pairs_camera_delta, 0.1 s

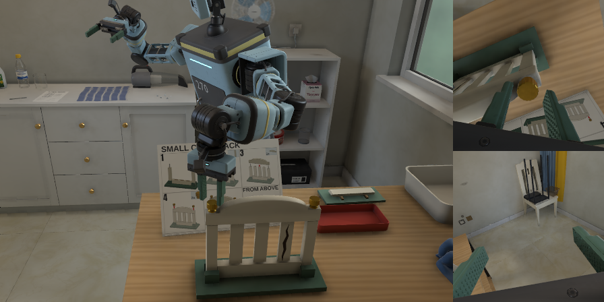R -502 -455 1542, -40 63 -66, -91 -27 30, 110. L -38 118 982, -1 90 44, -87 -22 44, 40. Base. Camera 812, 3 -90 -43

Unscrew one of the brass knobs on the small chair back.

R: position x=+0 y=+0 z=+0 | L: position x=+0 y=+10 z=+5 rotation rx=-0.2 ry=+0.0 rz=+0.1 | base forward=+0 left=+0 turn_left=+0.0
